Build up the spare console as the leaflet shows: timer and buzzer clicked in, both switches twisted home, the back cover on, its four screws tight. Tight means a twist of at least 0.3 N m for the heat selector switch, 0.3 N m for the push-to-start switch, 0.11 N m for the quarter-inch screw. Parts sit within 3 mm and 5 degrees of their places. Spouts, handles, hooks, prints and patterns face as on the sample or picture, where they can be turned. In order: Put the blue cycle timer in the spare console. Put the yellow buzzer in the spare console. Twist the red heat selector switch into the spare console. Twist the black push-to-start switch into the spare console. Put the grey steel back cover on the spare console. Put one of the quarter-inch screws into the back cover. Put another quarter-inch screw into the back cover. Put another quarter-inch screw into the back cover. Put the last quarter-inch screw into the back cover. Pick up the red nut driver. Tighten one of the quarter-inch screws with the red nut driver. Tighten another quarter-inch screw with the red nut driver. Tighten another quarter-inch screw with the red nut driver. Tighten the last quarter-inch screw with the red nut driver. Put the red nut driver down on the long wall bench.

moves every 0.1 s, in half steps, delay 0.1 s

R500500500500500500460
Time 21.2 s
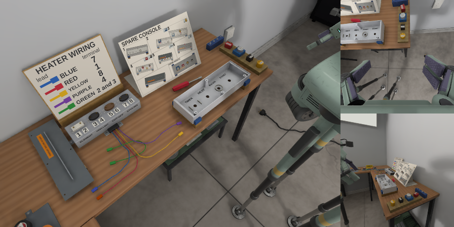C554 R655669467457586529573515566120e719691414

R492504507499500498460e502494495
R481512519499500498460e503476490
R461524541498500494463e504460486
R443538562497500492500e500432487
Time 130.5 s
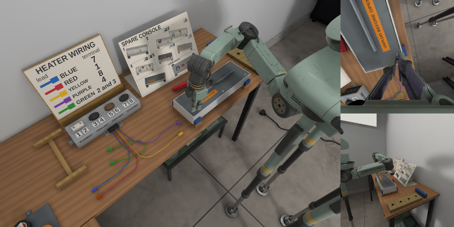C554 R523711412500600501541501409005e579667480

R500502500
hold
hold
hold
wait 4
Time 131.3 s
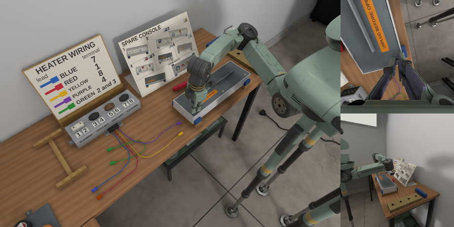C554 R523712412500600501542500409005e579668480

R500504500
R500508500
R500512500
R500514500
R500512500
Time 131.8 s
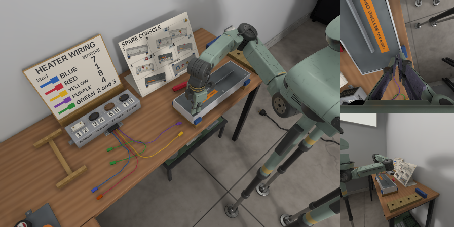C554 R523714412500600501542500409005e579669480

R500510500500504500500
R499506503501532502500
R498502505501564502500
R498502505500592500500
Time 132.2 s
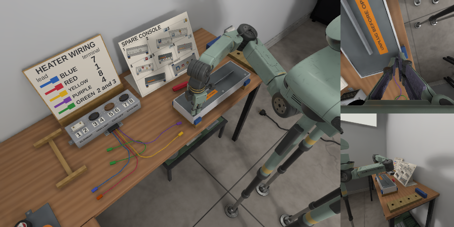C554 R523716412500600500534500406005e580669481

R498502507500610500500
R500502506500620500500
R503502508501620502500e525450493
R502502506500620500500e520462495
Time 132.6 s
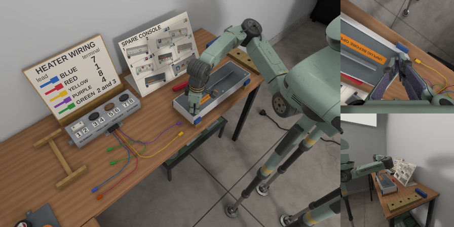C554 R523716413501600500461500408005e583662480

R504502505500622500500e512484498
R505502502500622500500e507498502
R505502502500620500500e507500502
R504502501500618500500e501508504
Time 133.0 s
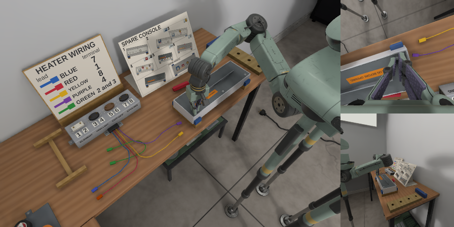C554 R524716414500600499404500472005e586657480

R504502501502620499500e503500501
R504502499500620500500e500502500
R503502497500620500500e502496499
R503502497500620500500e496506499
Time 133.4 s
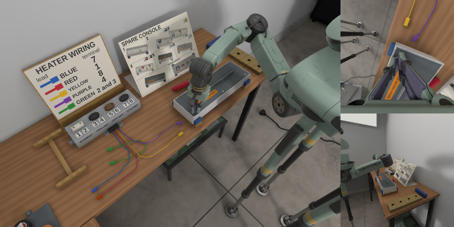C554 R525716414500600500417500556005e587658480

R502502495500620500500e499496498
R501502496500618500500e495502498
R498502494500620500500e492500496
R498502494500620500500e490504497
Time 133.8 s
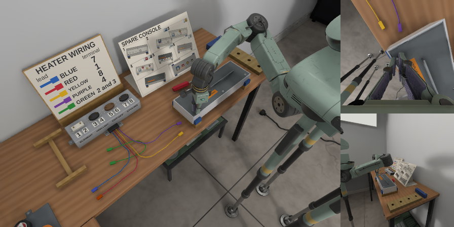C554 R526716413500600500489500599005e587657480

R496502495500620500500e494496496
R494502496500620500500e492500496
R494502496500622500500e489508499
R493502498500620500500e491504499
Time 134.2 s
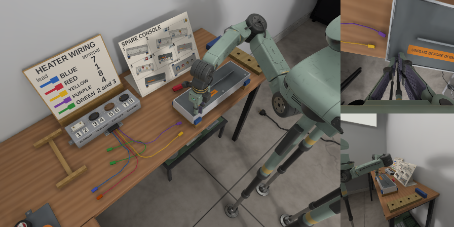C554 R525716412500600500570500572005e586657479

R493502498500616500500
R494502500500596500500e505474490
R494502502500576500500e498504501
R496500501500540500500
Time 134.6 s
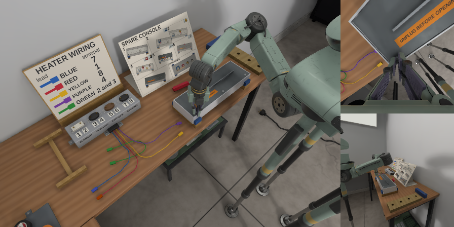C554 R524716411500600500600500498005e585654478

R498500501500514500500e495512504
hold
hold
R498500501500498500516
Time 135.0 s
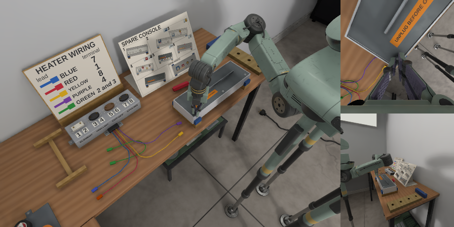C554 R524716411500600500598500480005e584657479

hold
hold
hold
hold
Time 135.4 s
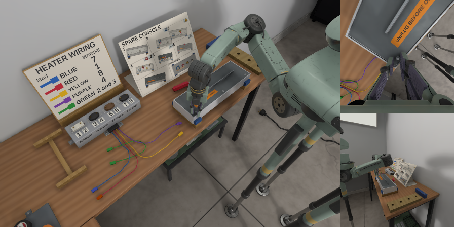C554 R524716411500600500598500481020e584657479

hold
R500498500
R500482500
R502464506
R512456536503494503500
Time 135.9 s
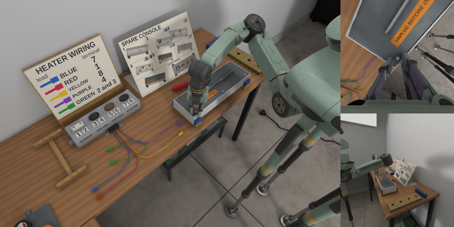C554 R524714411500600500598500481022e584656478

R521460569506488506500
R530478593509484508500
R534494605511484507500e589526531
R535502609512482504500
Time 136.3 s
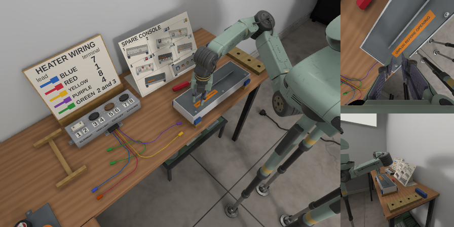C554 R528707424496600504599504488022e596655482

R534502607512482504500
R535502609513482506500
R535504609513482506500
R535504609514482504500
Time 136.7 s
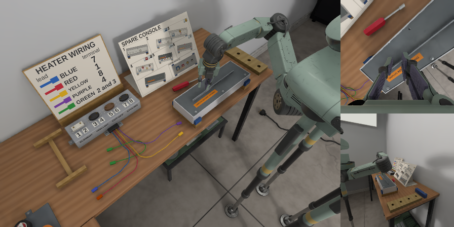C554 R535707447491599511600509502022e617662487

R534502607511482502500
R533502609509482501500e585506488
R533504609509482501500e575500483
R535504609508482499500
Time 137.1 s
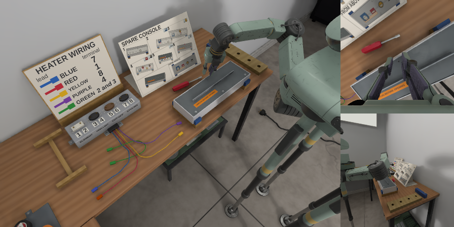C554 R543708470486598517598511516022e635667487

R534504607506482498500
R535506609505482496500
R534506607502482495500
R534506605500484494500
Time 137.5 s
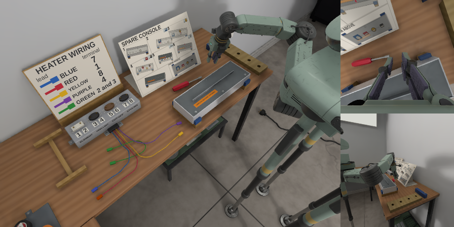C554 R550709493485597519595509529022e647671484

R534506605500484494500
R537508608499482492500
R536508604497482491500
R534508607495482491500
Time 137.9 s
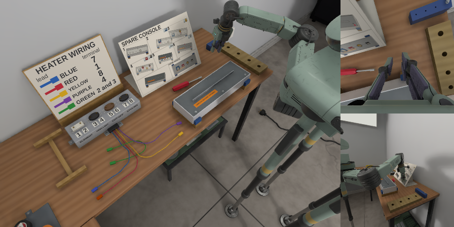C554 R558710516488598516591505541022e650674484

R532508605493482492500
R534508605492482490500
R534506605494482489500
R532506605494482489500
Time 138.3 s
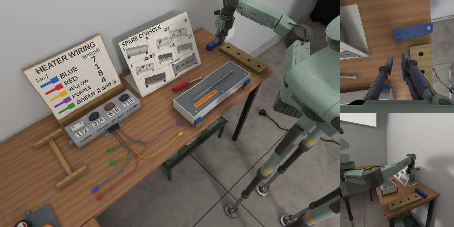C554 R566712539493599508585502553022e643674486

R532510605492482490500
R529526596493482492500
R523540579496486493500
R511540545499492496500
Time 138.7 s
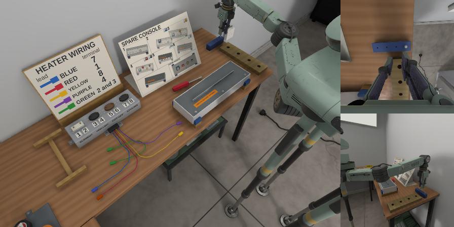C554 R573715560498600501577501563022e627673489

R502532518
R498518505
hold
hold
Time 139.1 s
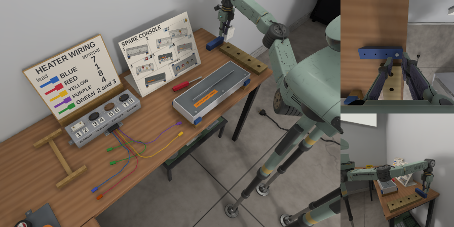C554 R575722567500600500575500566022e620676490

hold
hold
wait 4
R500512500500500500493
R502522499
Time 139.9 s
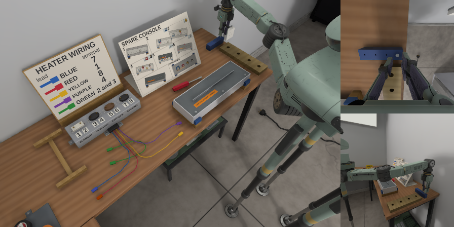C554 R575722567500600500575500566022e621676490

R502526499
R500520500
R500512500
R500504500
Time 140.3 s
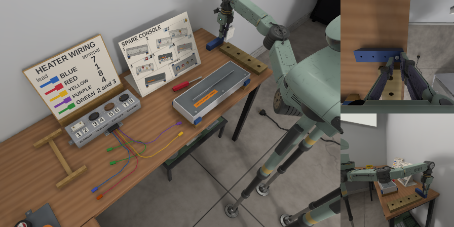C554 R575726566500600500575500566015e622678490

hold
hold
R500500500500500500485
hold
hold
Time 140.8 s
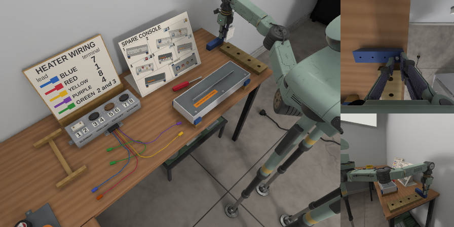C554 R575727566500600500575500566012e622678490

hold
hold
hold
hold
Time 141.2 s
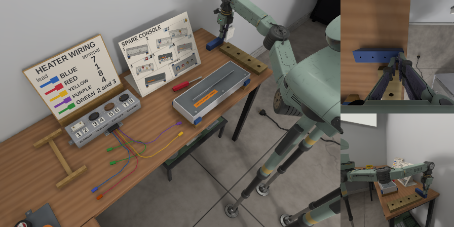C554 R575727566500600500575500566005e622678490

hold
R500490500
R500472500
R497444492500492500500
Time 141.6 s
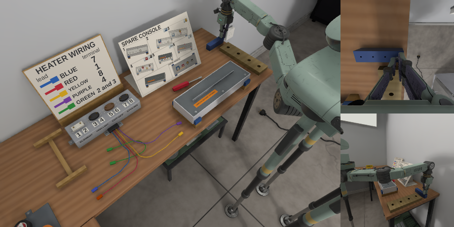C554 R575726566500600500575500566005e622678490

R494416481503480501500
R487412462505460502500
R480432441509436501500
R474462429511422501500e568496489
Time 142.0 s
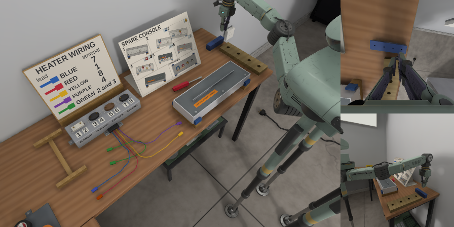C554 R573709561499600503560498580005e625671489

R472484425511416501500
R473496422513414500500
R473500422512416498500
R473500421513416495500
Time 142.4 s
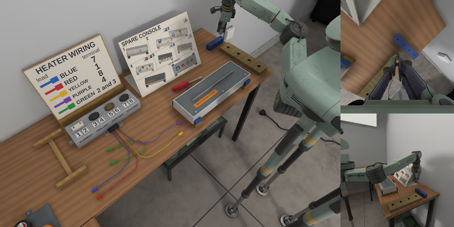C554 R567706545495599512503488599005e639670487

R472500423513416494500
R472500423512416492500
R471500421511416490500
R474500424511418488500
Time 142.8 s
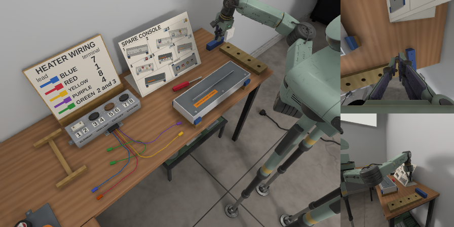C554 R561705528491598518445480581005e646671484

R473500422510416486500
R473502421507416485500e491502503
R472502423505418484500e488488502
R472502423502418482500e487470498
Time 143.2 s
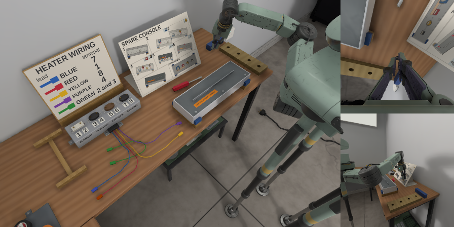C554 R556706512490598519407484533005e647671484

R473500422501420483500
R473502422499420484500
R473502422497418484500
R473502422497418484500e469474502
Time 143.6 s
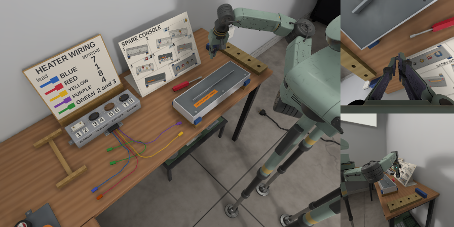C554 R550706495492599515404496473005e643667484

R476502424495418485500e466470501
R475502422493416486500
R473504422490416489500
R474508424490418489500
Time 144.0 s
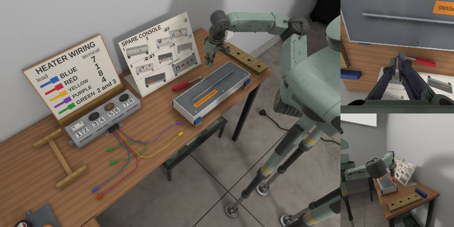C554 R545706479496600507436503423005e636664486

R475516426490422491500
R481524443492440494500
R490528472495468498500
R497522492498490501500
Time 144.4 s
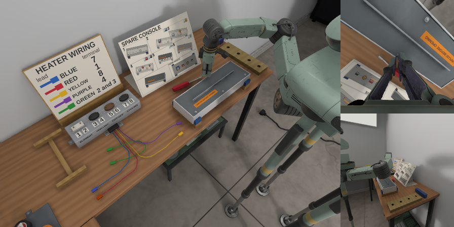C554 R540710465500600500481500402005e625668488

R499510498
hold
hold
hold
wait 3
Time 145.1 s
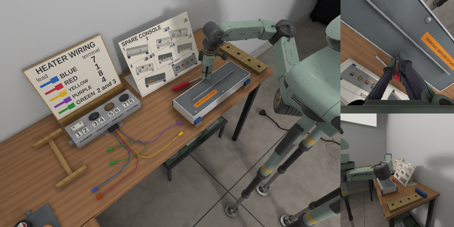C554 R540712465500600500483500401005e625670489

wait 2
R500504500
R500508500
R500512500
R500514500
R500514500
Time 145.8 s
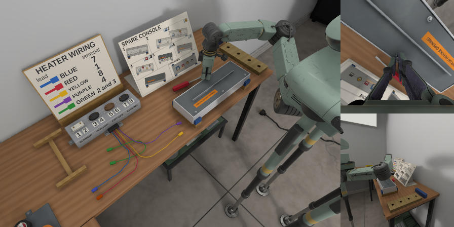C554 R540714465500600500483500402005e625671489

R500510500500504500500
R501506502500532500500
R501504504500564500500
R502504506500590500500
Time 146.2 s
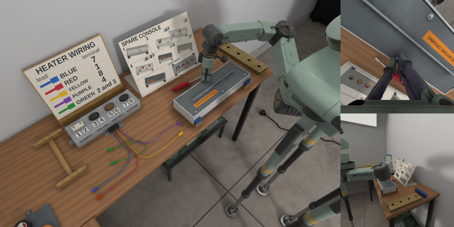C554 R540716465500600500474500404005e625671489

R504504505500608500500
R506504504500620500500
R506504504500620500500
R507504502500620500500e516454484
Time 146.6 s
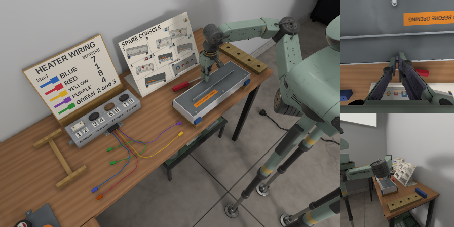C554 R541716466500600500415500447005e628665487

R507504502500620500500
R506504500499620498500e508478491
R506504498499622498500e504488494
R506504498500622500500e506502500
